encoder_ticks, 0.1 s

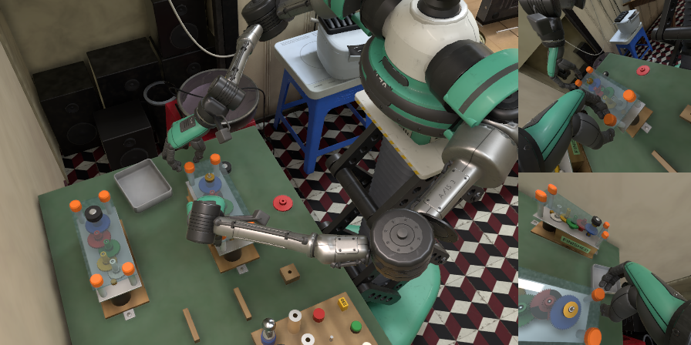R joints 43 46 -55 114 23 -84 70, 494 -174 141, 1 1 -100, 97 -26 1, 27, tips 2 26 123, 23 68 125, 7 69 126, -10 41 66, -21 39 59. L joints 75 28 -83 70 111 -70 -75, 499 37 141, 0 1 -100, 33 94 1, 25, tips 15 -26 124, 22 -65 124, 6 -66 125, -10 -40 66, -21 -39 59. Torso joints 325. Base. Camera 663 628 1085, -26 -58 -77, -91 41 0
2533,2576,1418,3350,2309,1092,2845,27,2,26,123,23,68,125,7,69,126,-10,41,66,-21,39,59,2900,2362,1101,2848,3311,1247,1190,25,15,-26,124,22,-65,124,6,-66,125,-10,-40,66,-21,-39,59,325,0,0,2048

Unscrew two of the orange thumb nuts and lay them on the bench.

2554,2437,1412,3262,2219,858,3084,26,20,27,124,23,68,125,6,68,125,-10,41,66,-21,39,59,2922,2201,1094,2606,3331,1010,853,23,15,-26,124,25,-61,123,7,-68,125,-10,-40,65,-21,-39,59,325,-1,0,2049
